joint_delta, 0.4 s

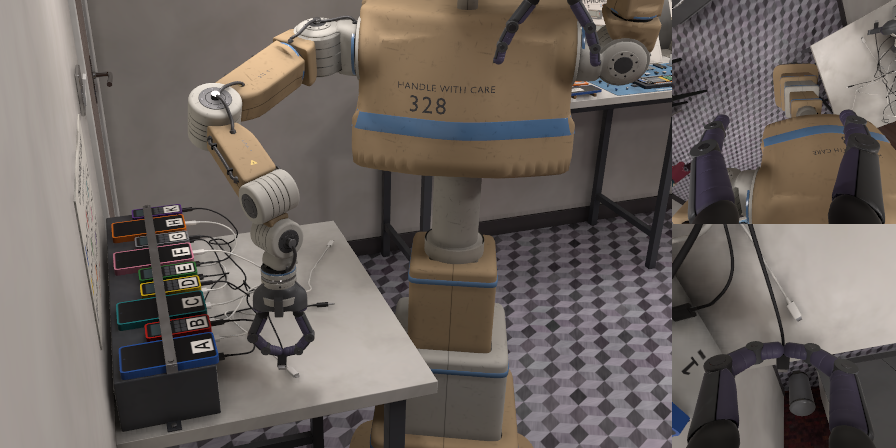R joints 78 34 -105 82 -65 -9 39, 410 -291 58, 3 0 -100, -15 99 0, 0, tips 0 -8 130, 0 7 131. L joints 169 6 -117 94 -75 77 -101, 255 125 559, 0 0 -100, 0 -100 0, 126, tips 0 75 146, 0 -74 147. Torso joints 617. Base. Camera 1510 -17 870, -89 -14 -44, -15 99 -2

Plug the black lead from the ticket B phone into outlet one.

R500487502464500514493500t500504498i500494497 B500500500
